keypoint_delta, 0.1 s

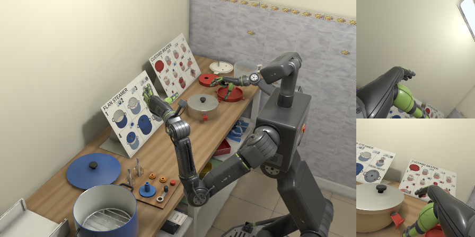R 251 1312 2117, -62 77 -12, -73 -51 46, 96, tips 15 -9 124, 24 102 125, 6 103 125, -10 40 66, -21 39 60. L -56 900 1451, 14 0 99, 96 24 -13, 96, tips 15 12 123, 21 -106 124, 4 -106 125, -13 -107 122, -28 -104 102. Base. Camera 1400, 1 58 81, 100 -1 0

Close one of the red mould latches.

R482523497496498502503503498t500501500i500500500m500500500r500500500l501500499 L500500500 B500500500
